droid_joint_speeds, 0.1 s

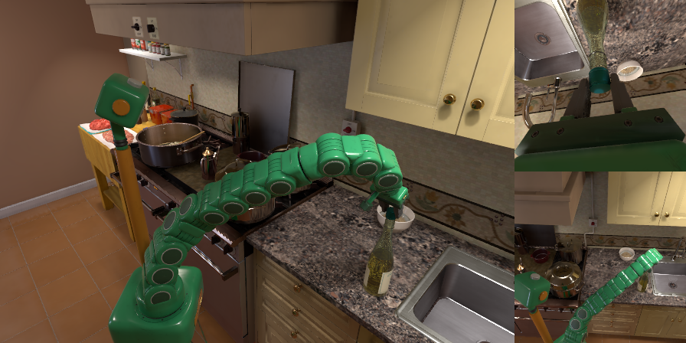R joints -23 14 15 3 -1 33 -47, 829 37 348, 37 34 -86, -68 73 0, 34. Camera 441 -810 928, -4 88 -47, 100 4 -1

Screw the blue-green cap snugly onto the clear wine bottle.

[0.00, -0.02, 0.00, 0.04, -0.02, -0.04, 0.00, 1.00]
